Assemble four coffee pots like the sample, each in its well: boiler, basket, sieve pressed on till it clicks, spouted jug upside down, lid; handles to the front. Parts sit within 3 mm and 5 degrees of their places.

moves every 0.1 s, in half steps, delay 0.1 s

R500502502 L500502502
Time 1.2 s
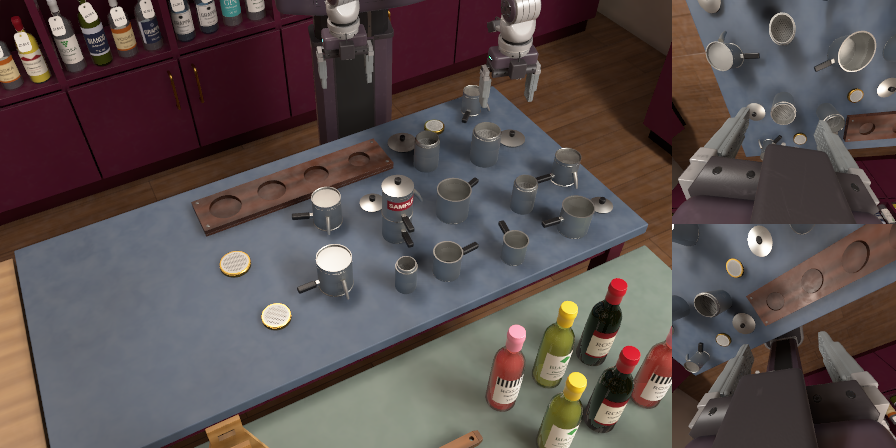C547 R495730580500600501401500486094e482608603 L584735562500600501401500486094e571622600

R502504488500504500500 L499510492500492500500
R505510466498512500496 L500522478498482500500
R508514440498522500500 L498536461498466500500
R511518423500532500500 L498548449500448500500
R514520415500540500500 L499554443500436500500
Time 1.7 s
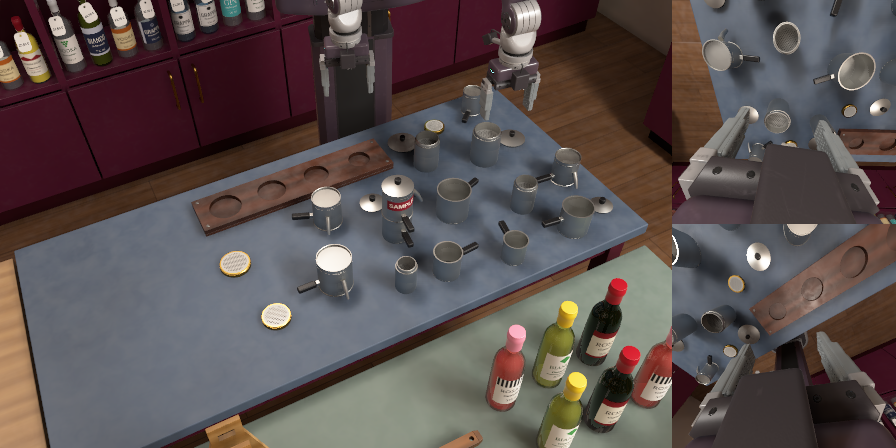C547 R496731573500600500400500494090e483611599 L584739557500600500404500473094e572626597

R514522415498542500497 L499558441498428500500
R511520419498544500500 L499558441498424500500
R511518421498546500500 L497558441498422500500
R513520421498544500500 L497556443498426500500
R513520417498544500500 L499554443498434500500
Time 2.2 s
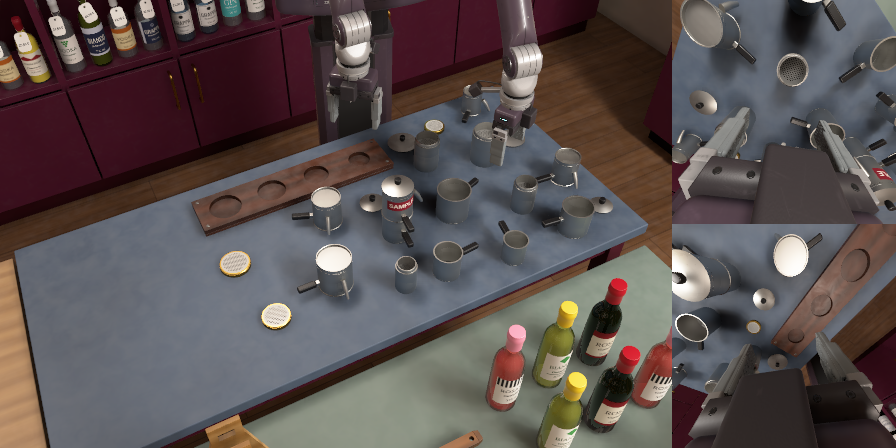C547 R499737551499600501406499533087e484622587 L583754541500600501440501420094e572646586

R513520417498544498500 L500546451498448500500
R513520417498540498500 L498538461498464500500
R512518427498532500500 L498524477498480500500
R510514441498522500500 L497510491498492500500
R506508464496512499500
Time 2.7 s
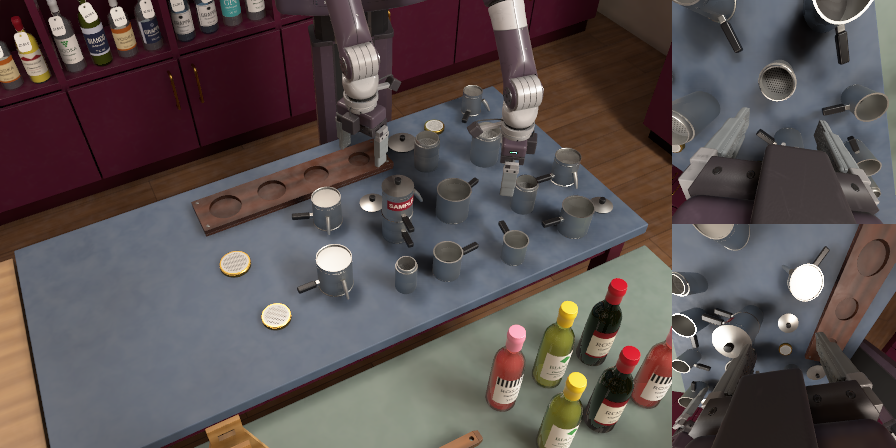C547 R503742529500600501424499564087e485638577 L583765530500600501478501402094e571664582

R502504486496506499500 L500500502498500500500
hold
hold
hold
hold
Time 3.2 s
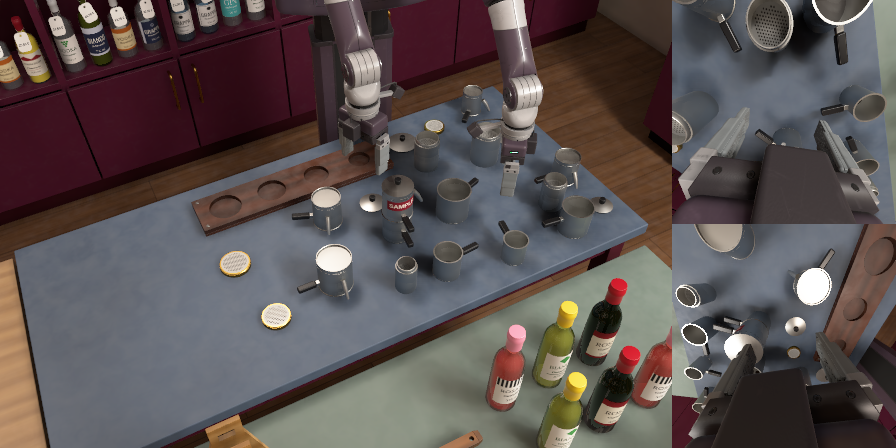C547 R503743524500600500428500569087e485642575 L583765529500600500479500402094e571664582

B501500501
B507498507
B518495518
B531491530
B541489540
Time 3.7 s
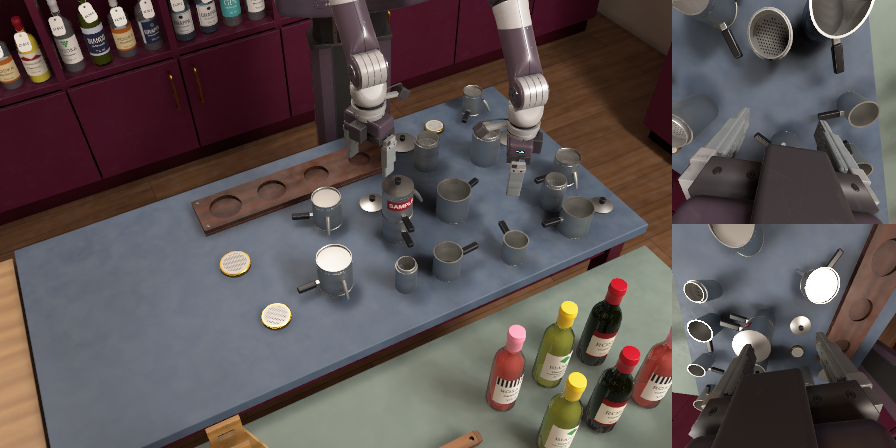C547 R508742520500600499425501566087e486642571 L587764528500600500482500402094e572664580

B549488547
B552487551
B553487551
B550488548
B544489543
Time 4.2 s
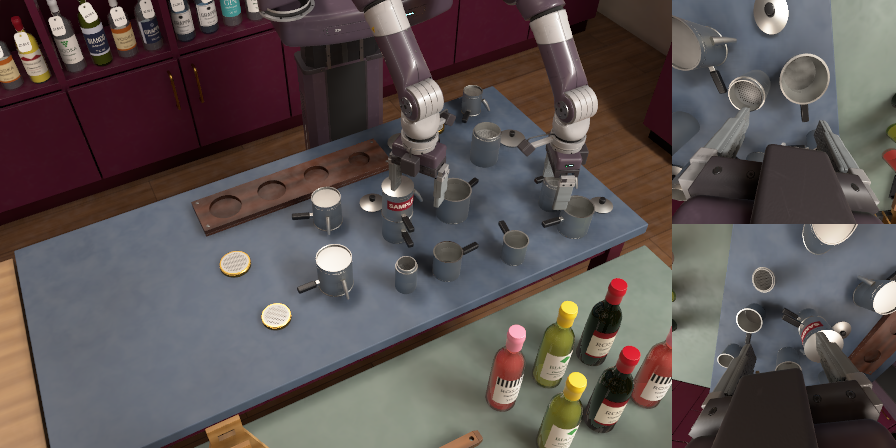C547 R532743495500600500415500552087e501642544 L609765517500600500500500400094e584664567

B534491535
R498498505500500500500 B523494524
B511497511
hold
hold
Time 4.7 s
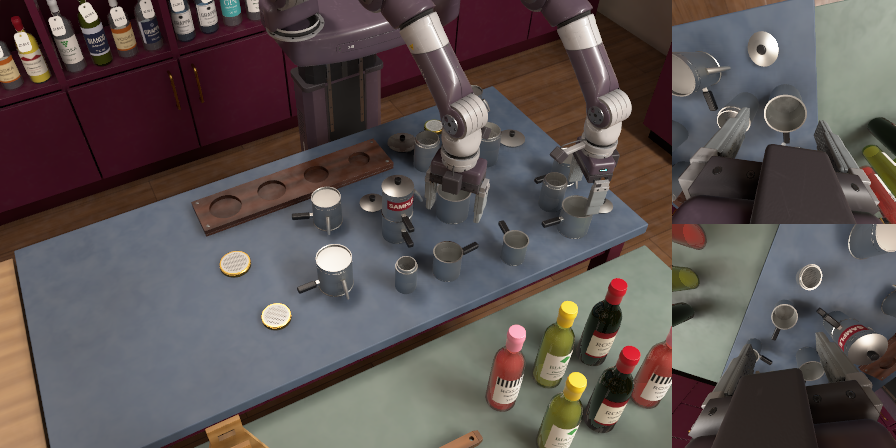C547 R546743485500600500410500544087e513641528 L621765513500600500509500400094e594663560

R496518503 L499492502500490500500 B500500500
R498540499 L503490499500478500500
R498564499 L506494496500462500500
R497574501 L504500500500448500500
R496578504 L502502501500436500500
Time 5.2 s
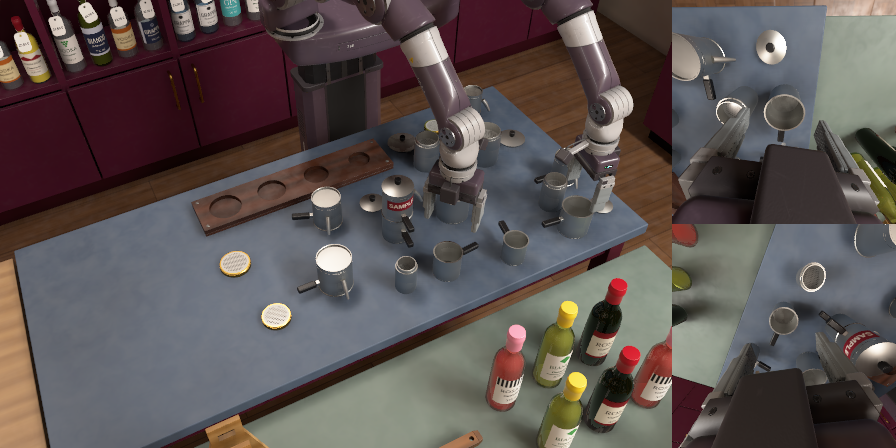C547 R546752485500600500410500544087e514647526 L622763513500600500529500404094e594663560

R496574504 L503502499498428499500
R496562503 L505504498498428499500
R497544501 L504506500500434500500
R499524502 L504510502500448500500
R499508502 L502512501500462500500
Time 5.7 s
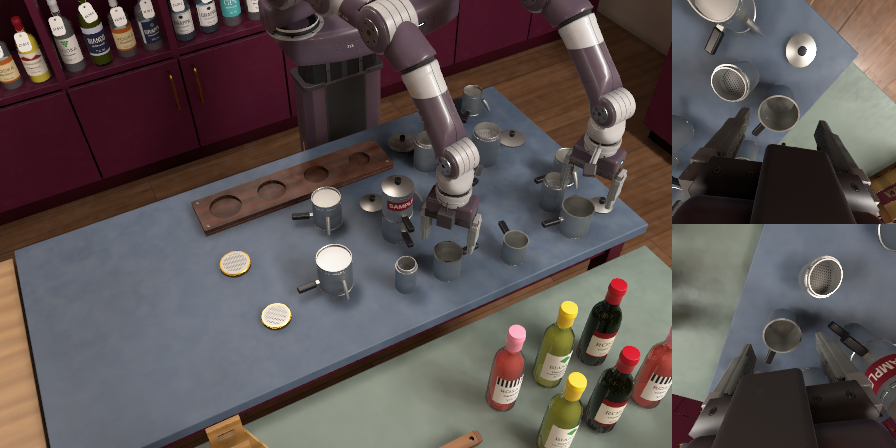C547 R545768485500600500410500544087e515661524 L623764513500600500579500439094e594665560

L502516501500470500500
L502522501500476500500
L501524498
L499526502498496499500
L499532502
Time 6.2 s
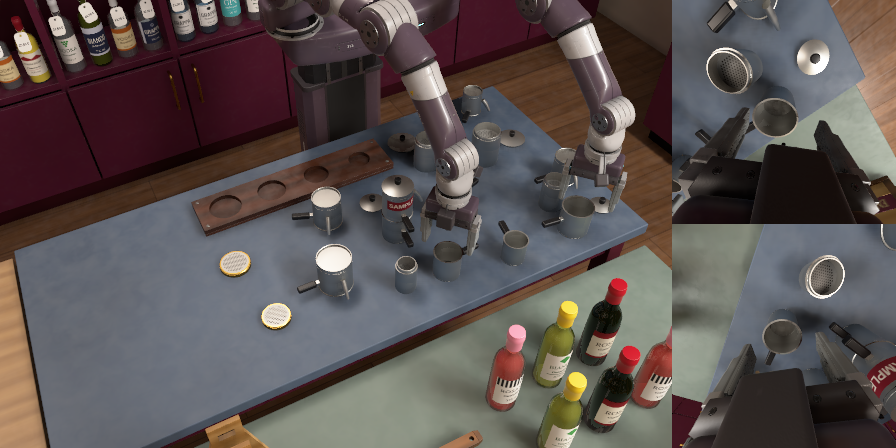C547 R545768485500600500410500544087e515662524 L623769512500600500590500457094e594670560

L499538502
L499536502
L498542504500500500460
L501544503499500497460
L504542502499500493460
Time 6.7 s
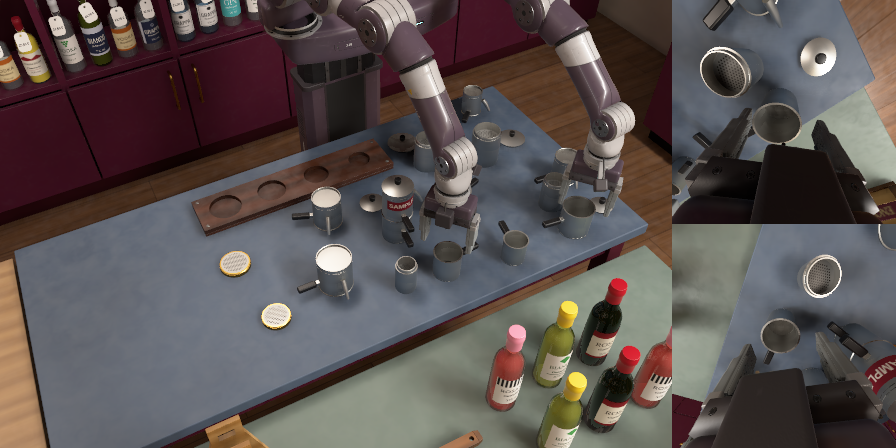C547 R545768486500600500410500544087e516662524 L623772513497600500590503457087e595677561

L504544502500500491460
L500538504500500496460
L504500497496500496479
L498494504497500496500
hold
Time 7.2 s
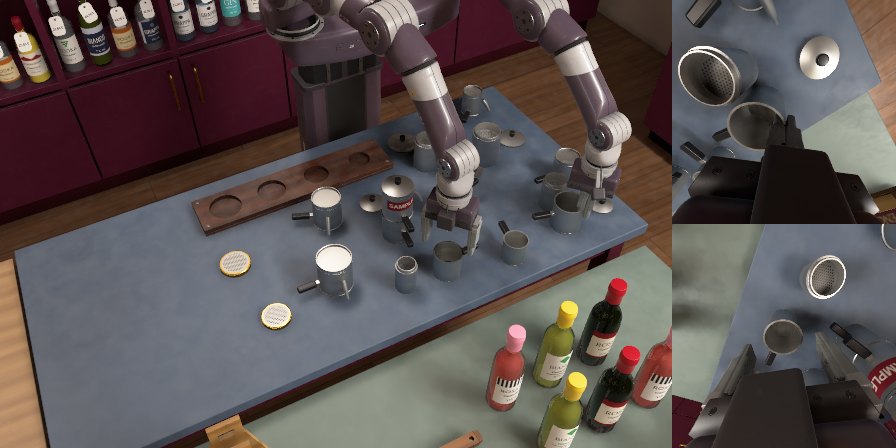C547 R545768485500600500410500544087e516662524 L624778513499600500590501457005e594681561

hold
L500492500
L497480501
L497464501
L499456502
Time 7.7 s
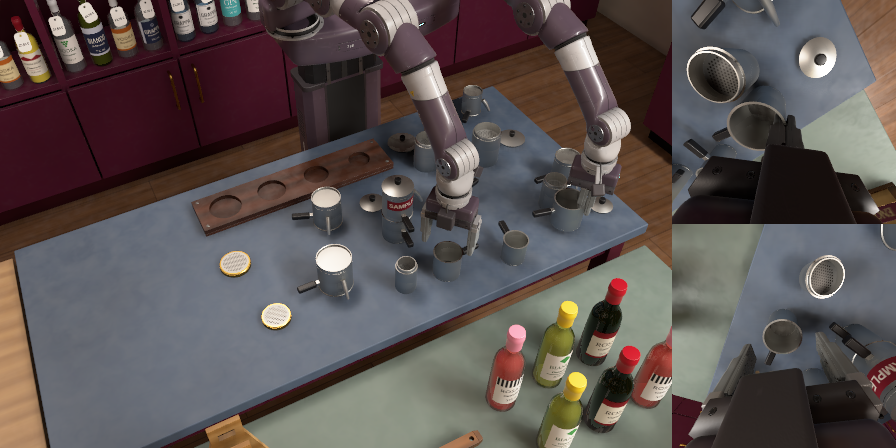C547 R545768485500600500410500544087e515662524 L623775513500600500590500457005e594677561

L499460502
L498472504
L499486502
L499494502
hold
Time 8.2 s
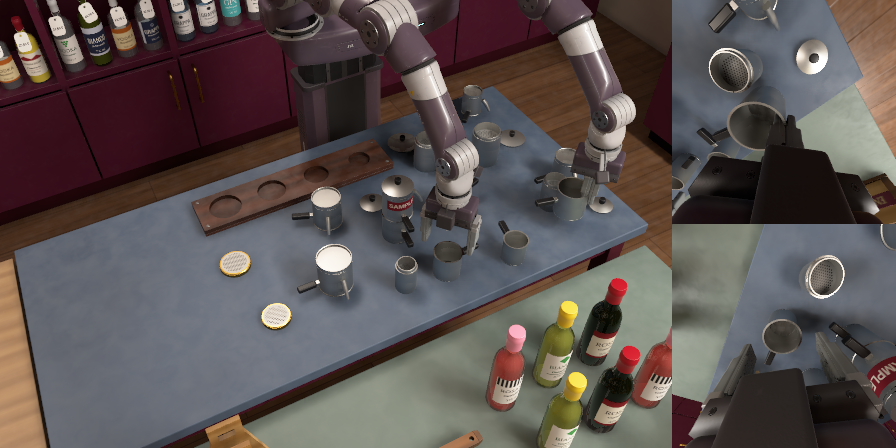C547 R545768485500600500410500544087e515662524 L624767513500600500590500457005e595669560

hold
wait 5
L495512488
L495522475
L495534475
L497538483
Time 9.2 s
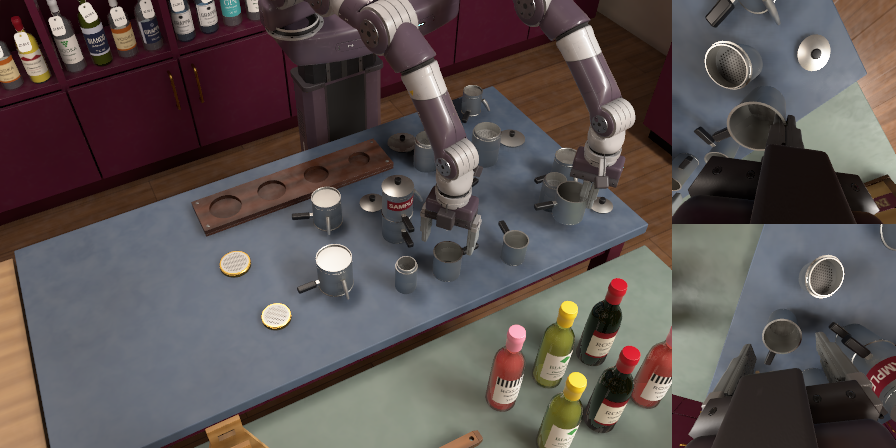C547 R545768485500600500410500544087e515662524 L623769510500600500590500457005e594674560

L496540494
L497534501
L498520504
L499508502498500499529
hold
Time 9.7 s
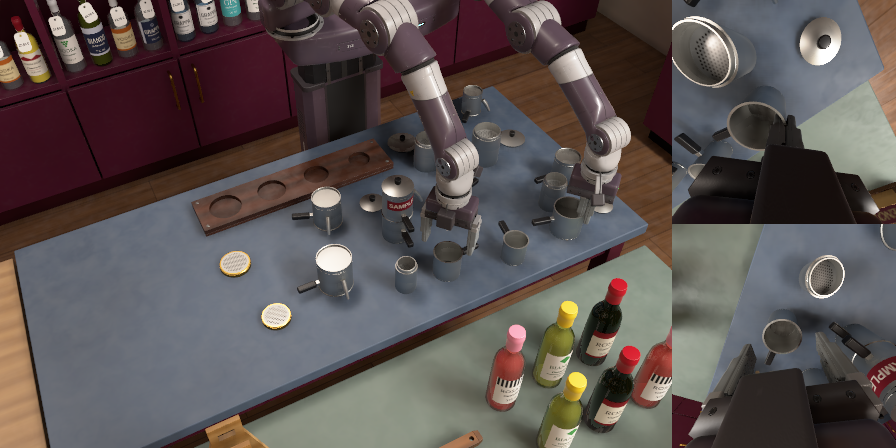C547 R545768485500600500410500544087e515661524 L622778508500600500590500457005e592688561

hold
hold
L499496502
L500482500e504478496
L500466500500500500505e504454491
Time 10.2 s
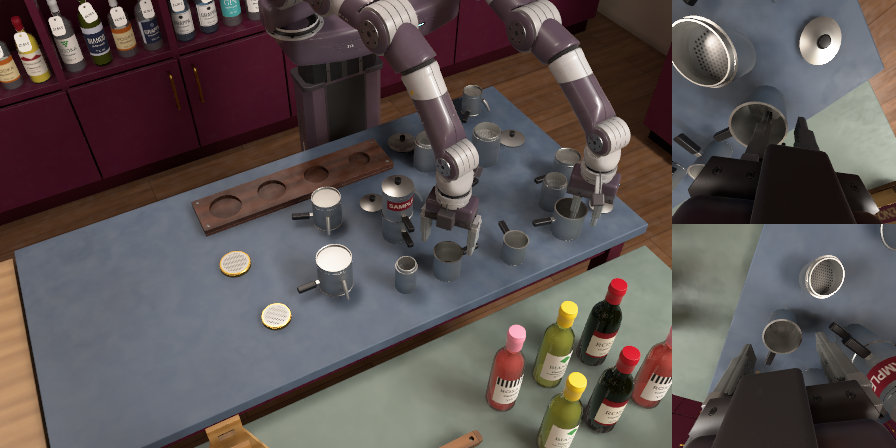C547 R545768485500600500410500544087e515662524 L623777508500600500590500457034e592687561

L496456503e506438487
L493456505502500501531e504440491
L481468511
L471480517500500500525
L467486521
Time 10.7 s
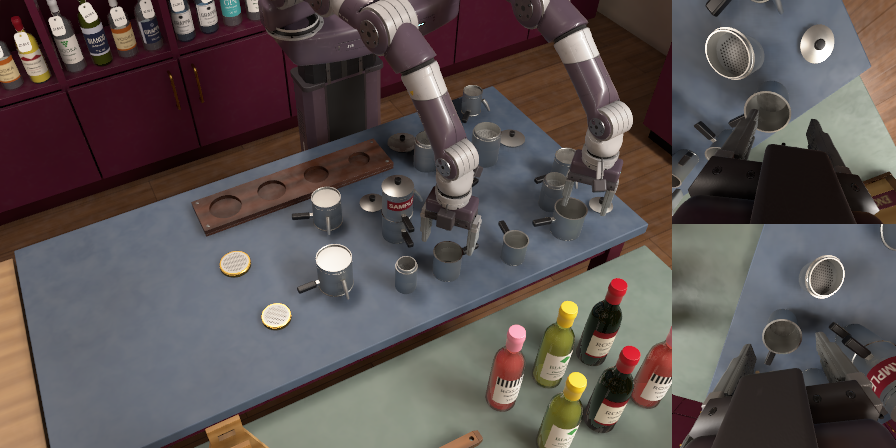C547 R545768485500600500410500544087e515662524 L620768509500600500590500457085e593673559

L469490518
L481494511
L493500505
hold
hold
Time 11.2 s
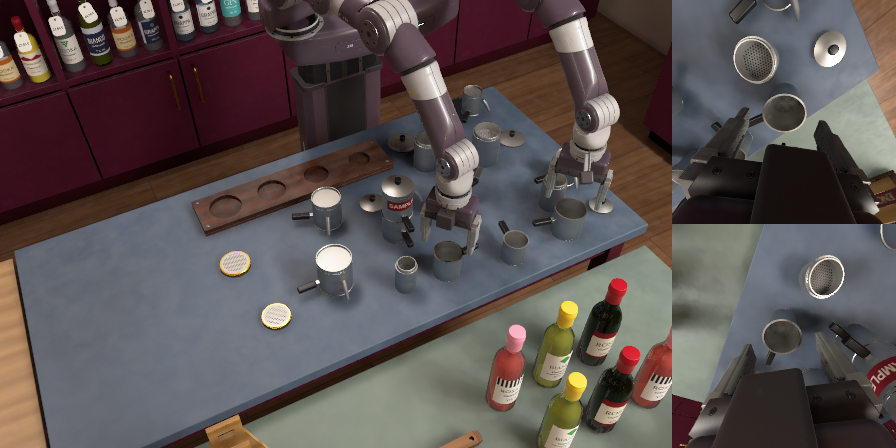C547 R545768485500600500410500544087e515662524 L615766512500600500590500457094e591663558

hold
R498516499500498500500 L499506502500506500500
R500530496500496500500 L499514502500512500500
R500542496 L498520504500516500500
R499544497 L498524504500516500500
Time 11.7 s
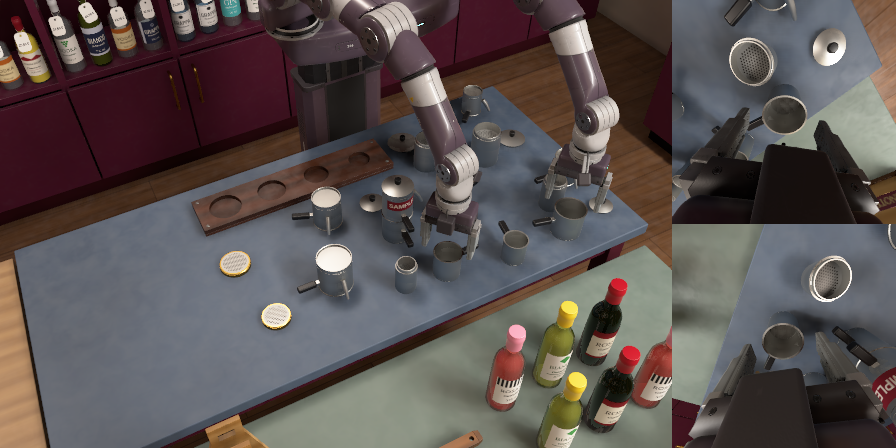C547 R546772484500600500409500542087e516665524 L616768512500600500588500452094e591664558

R497538501 L498532504500512500500
R499528502498500499460 L499538502
R499516502498500499460 L499538502
R499506502498500499460 L499532502498500499460
R499502502500500500460 L499518502498502499460
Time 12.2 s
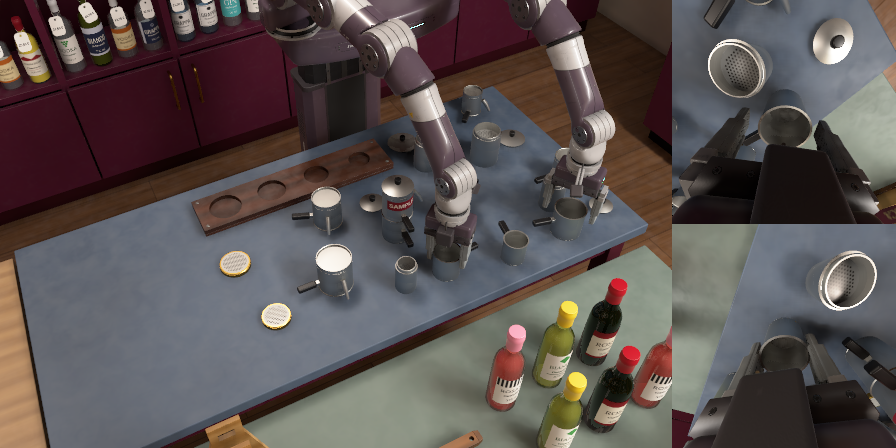C547 R545779484500600500409500542061e515673524 L615776512500600500584500446094e591673558

R499502502500500500490 L499506502500500500460
R499502502500500500490 L498506504500500500490
R499498502500500500490 L498506504500500500490
R500486500 L498506504500500500490
R497466496 L498502504
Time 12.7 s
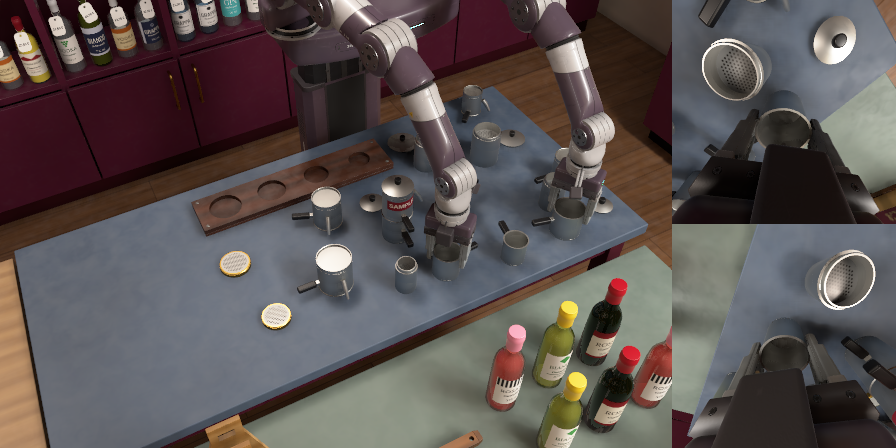C547 R545779485500600500409500542060e515673524 L616777512499600500584500445070e591674558

R491440487 L496490503
R483422476 L491472504501502498500
R470410458 L472456506501506498500
R454412441 L447452512500512500500
R433432428 L419450518500522500500
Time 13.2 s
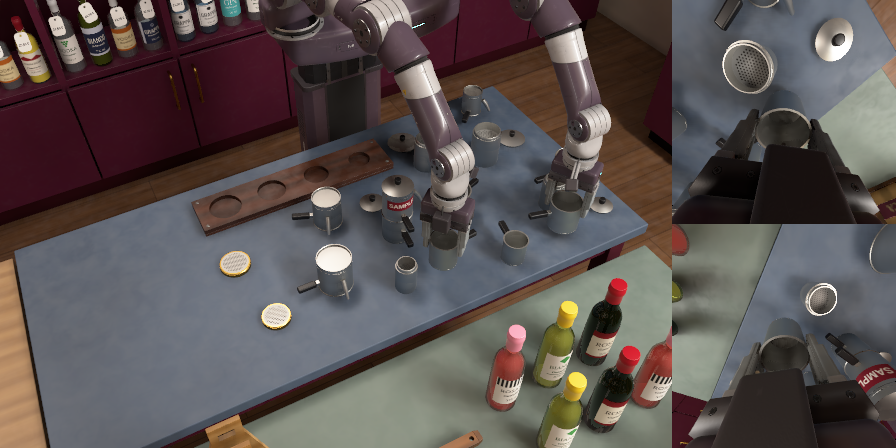C547 R541761477500600500409500542060e512660522 L612771513500600500582500443070e590667557

R414458426 L399448523502530501500
R397482437 L389448525502534501500
R386494454 L386448526502538501500
R378498479 L386448526501542503500
R376500503 L388448527501544503500
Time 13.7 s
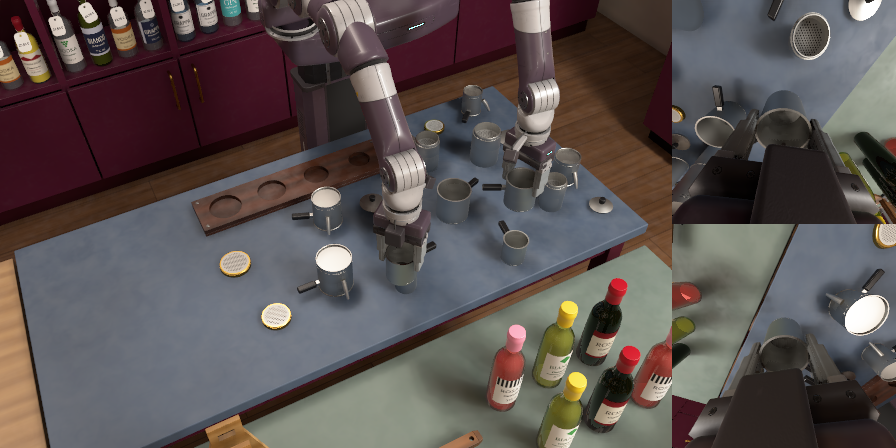C547 R519753462501600500409500542060e497655514 L588759518501600499565499424070e576644557

R377500523 L390448528502544501500
R379500540 L391450526502544501500
R384500554 L394452525502546501500
R388502562 L394452525502546501500
R393502570 L394450525501544503500
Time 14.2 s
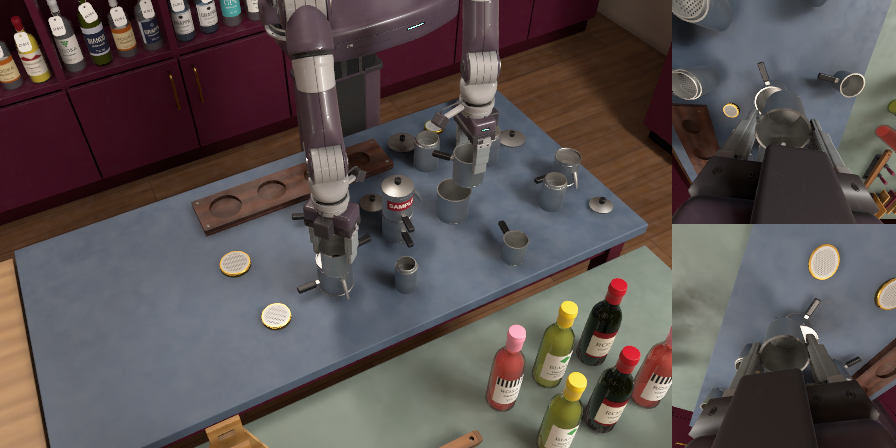C547 R484753470501600499409501542060e479643514 L557744525501600499525499403070e557628561

R397502576 L394452523501542503500
R400502579 L403458523502538501500
R402502583 L416468520502534501500
R405500587 L437478513501524503500
R409502588 L456488512501516503500
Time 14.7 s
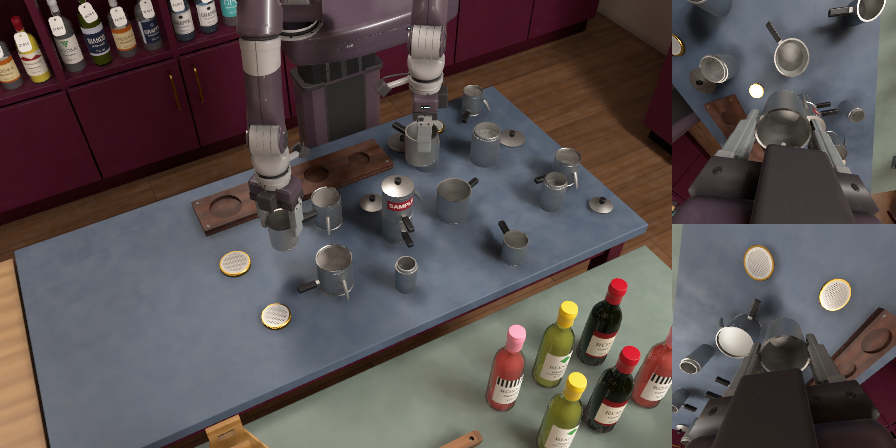C547 R457753490501600499409501542060e462633519 L533733531501600500492500400070e542619569

R418504584 L461492512500514500500
R429506574 L456494512500514500500
R447508556 L454494511500514500500
R465508538e469500504 L456498512499514502500e487500504
R485506521e487500498 L462504510499512502500e477502502
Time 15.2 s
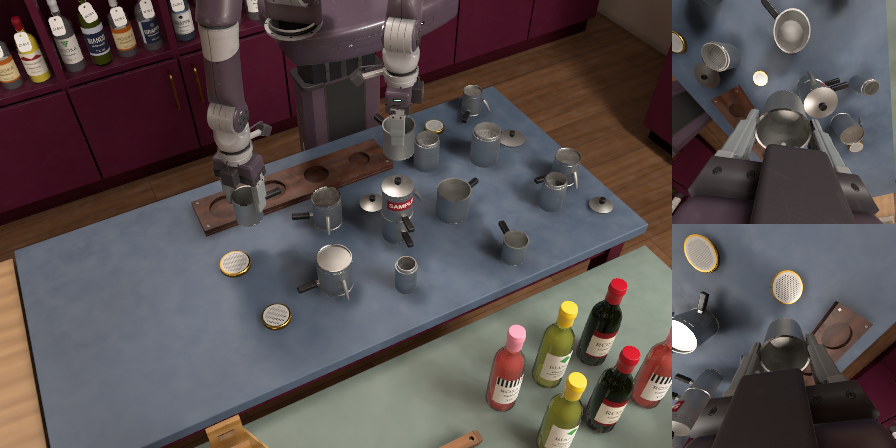C547 R439754508501600499409501542060e446630526 L521731534501600500479500402070e535617571

R496504509e496502500 L467514508500510500500
R501502503e500502500 L467540508500510500500
Re503502499 L463564511499510502500
L464580509499508502500
L471586508500508500500
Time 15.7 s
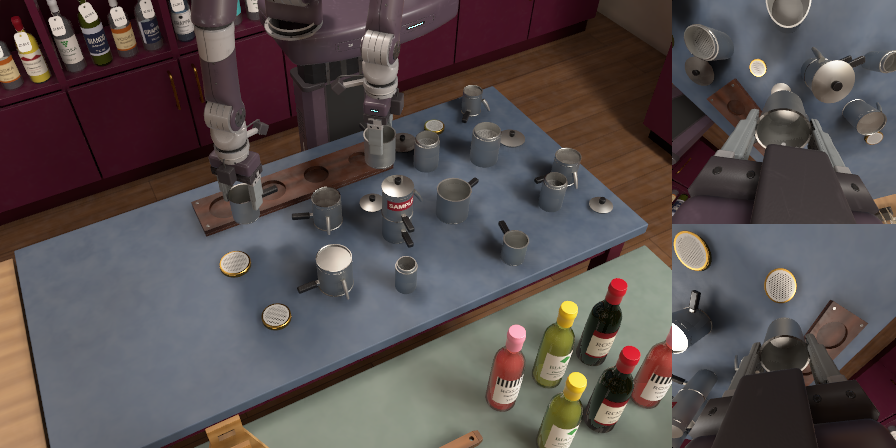C547 R438754509500600500409500542060e444630526 L512741536500600500470500405070e528623570

L481570506
L491550504499502502500
L498526504
hold
hold
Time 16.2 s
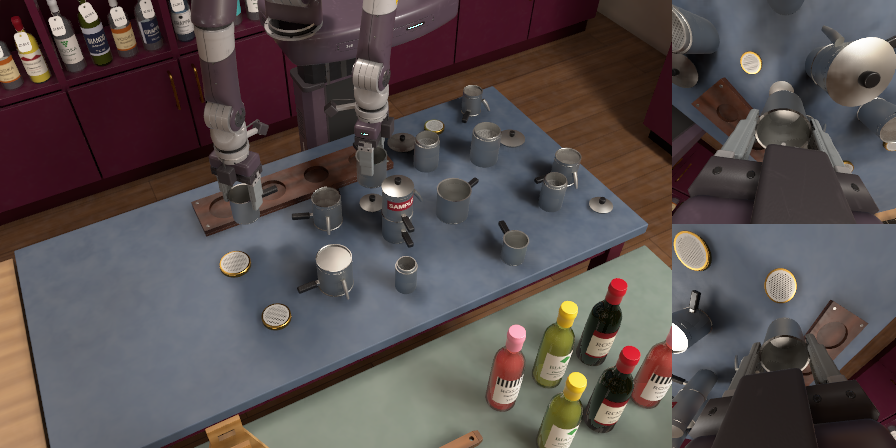C547 R438754509500600500409501542060e444630526 L508754537500600500467500406070e522635565

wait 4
R503502504 L502500501
hold
hold
hold
B498497500
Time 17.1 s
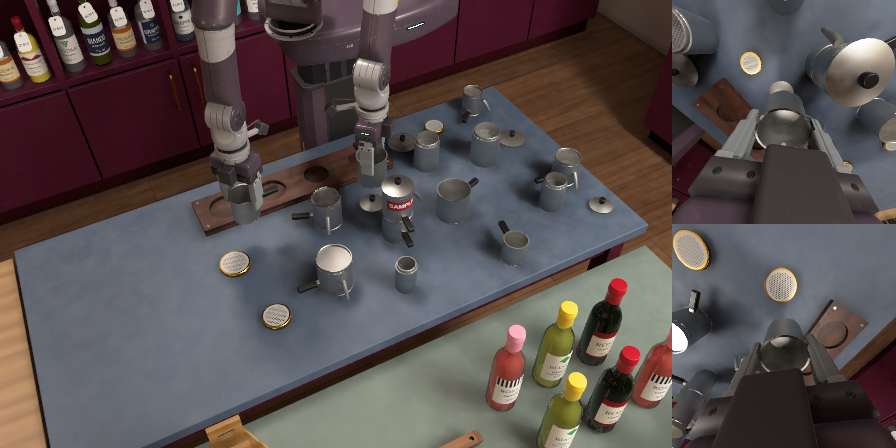C547 R438755509500600500409501542060e444630526 L508754537500600500467500406070e522635565

B493490500
R499500502 B485479500
B476467500
L494500504 B470458500
B466453500
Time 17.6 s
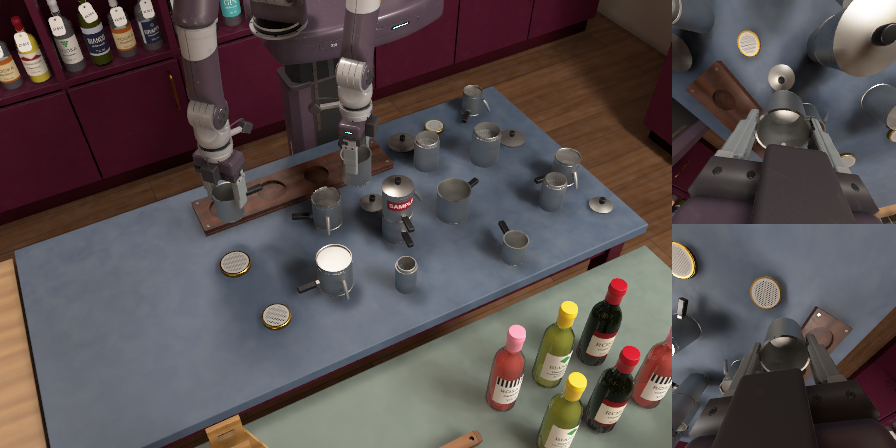C547 R426754511500600500409500542060e434630528 L496754539500600500467500406070e513635567

B463450500
B463450500
B466453499
B470459499
B475466500
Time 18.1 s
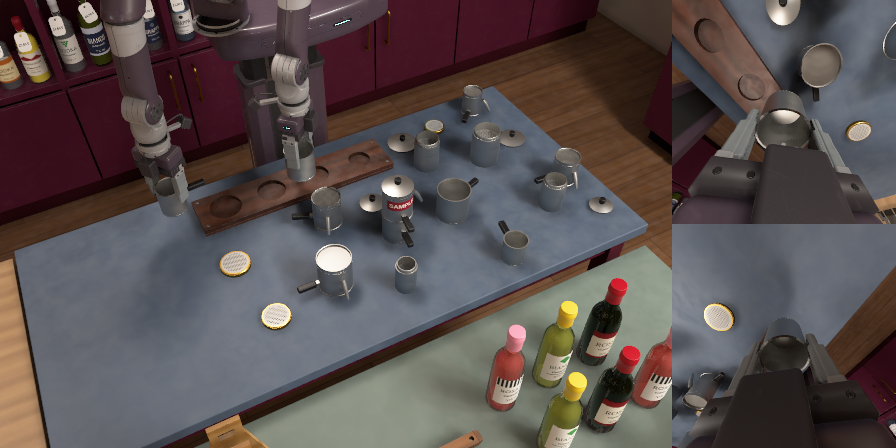C547 R394755518501600500410501543060e403630534 L464754545500600500467500406070e481635572

B482476500
B491487500
hold
hold
hold
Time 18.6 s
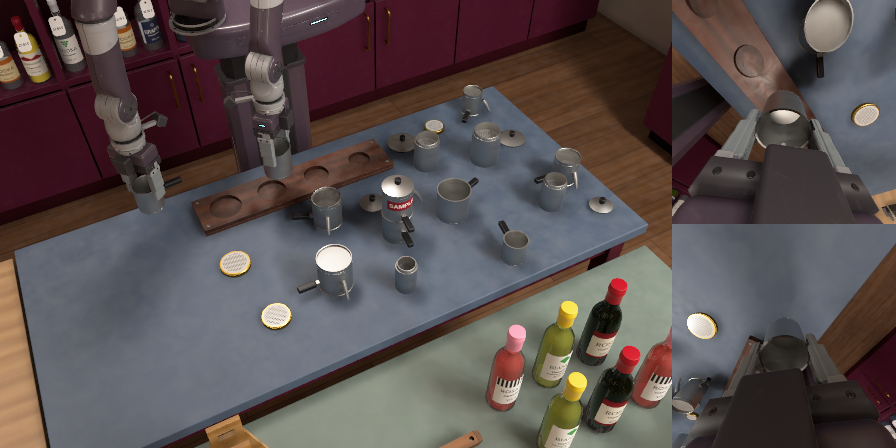C547 R383754520501600500410501543060e390630536 L454754547500600500467500406070e468635575

hold
hold
hold
hold
L502504501
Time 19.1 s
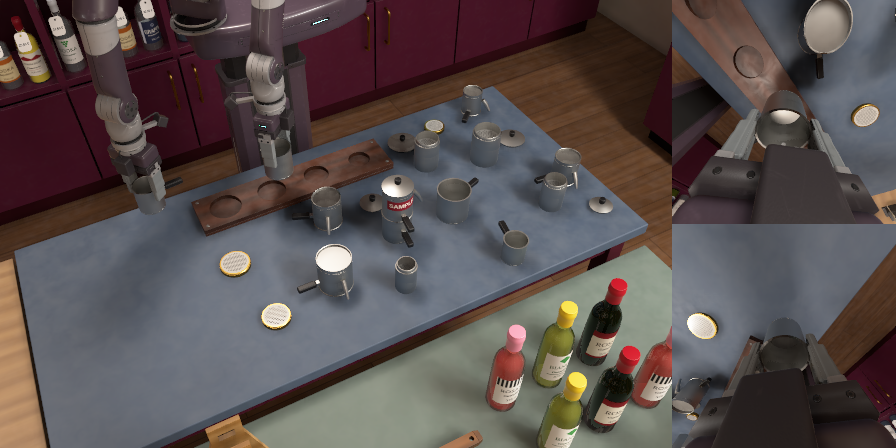C547 R383755519501600500410501543060e390630536 L454754547500600500467500406070e468635575

L501516503
L499532502
L499548502
L499558502
L499552502
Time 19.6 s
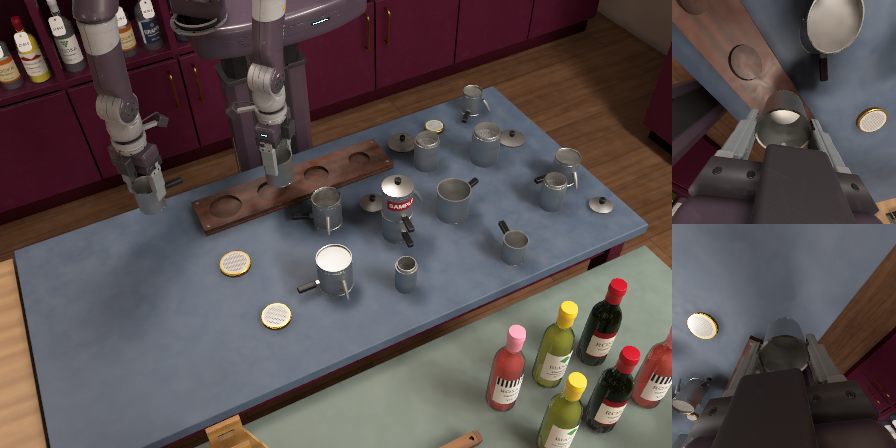C547 R384754519500600500410501543060e390630536 L454762547500600500467500406070e467640573

L501538503
L501520503
hold
hold
hold
hold
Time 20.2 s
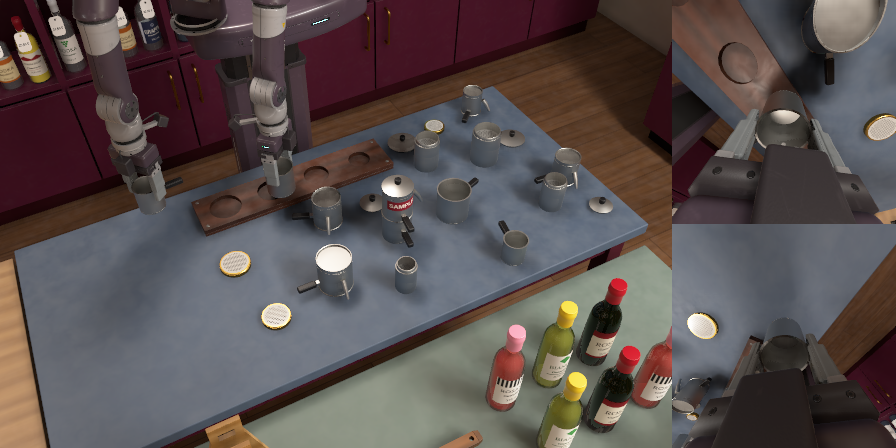C547 R384754519500600500410501543060e390630536 L453769547500600500467500406070e466647571

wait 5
L487504509
L472508515500502500500
L468510515
L473510513
L485512508
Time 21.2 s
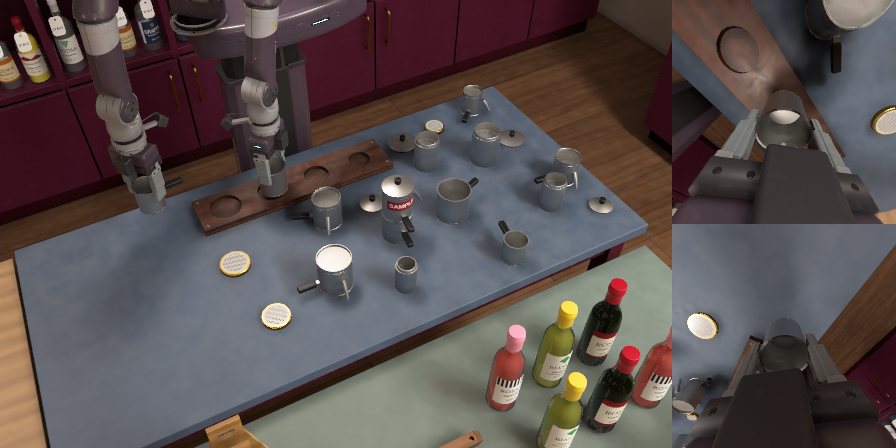C547 R384754519501600500410501543060e390630536 L448770549500600500466500406070e462649572

L496514504
L501514503
L502516501
L502516501
L502512501
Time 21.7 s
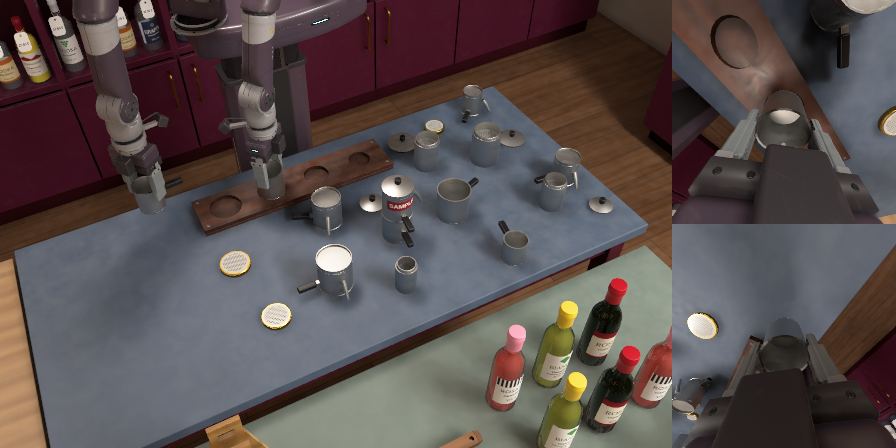C547 R384754519500600500410501543060e390630536 L447774550500600500466500406070e461652573

hold
L501502503
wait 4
L502502501
R501500503499500502500 L502504501
L501506503
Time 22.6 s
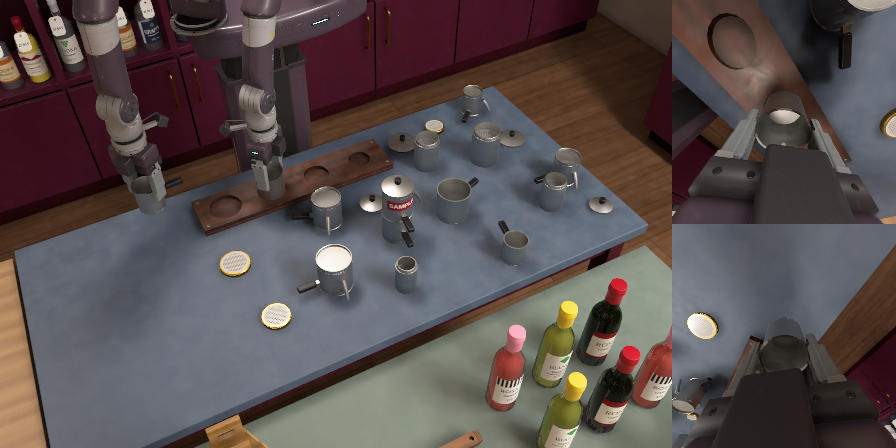C547 R384754519501600500410501543060e390630536 L447775550500600500466500406070e461653572

hold
L501504503500500500518
hold
hold
hold
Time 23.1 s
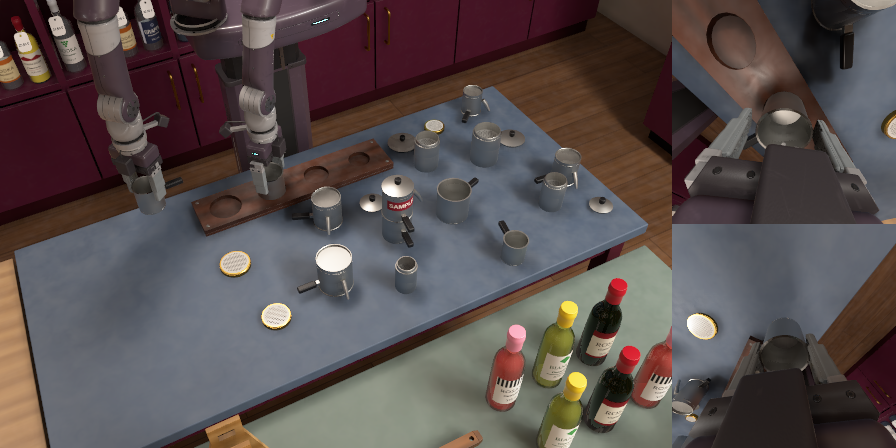C547 R383755519500600500410500543060e390630536 L447776550500600500466500406088e461654572

L502498501
L502484501
L501468503
L507454504
R505500503 L515448505500502500500
R521500511500494500500 L539464511500504500500
